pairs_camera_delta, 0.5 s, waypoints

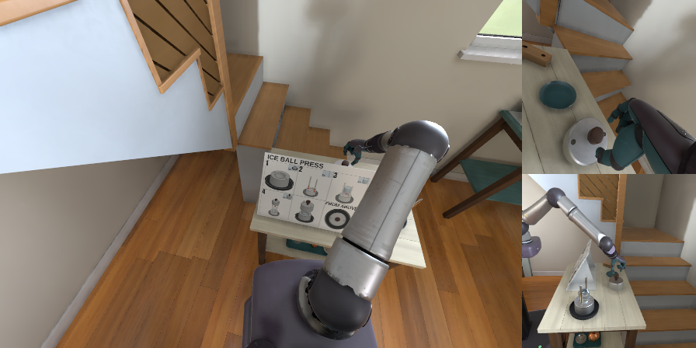R 428 -77 950, 0 60 80, -30 -76 58, 32, tips 15 15 124, 15 80 125, 6 44 75, -10 40 66, -22 39 60. Base. Camera 840, 0 -60 -80

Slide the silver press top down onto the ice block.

position x=-5 y=+29 z=+40 grip=-12 thumb thumb_x=+0 thumb_y=+8 thumb_z=+0 index index_x=+0 index_y=-9 index_z=+0 middle middle_x=+0 middle_y=+0 middle_z=-1 ring ring_x=+0 ring_y=+0 ring_z=-1 little little_x=+0 little_y=+0 little_z=+0 | base forward=+0 left=+0 turn_left=+0.0
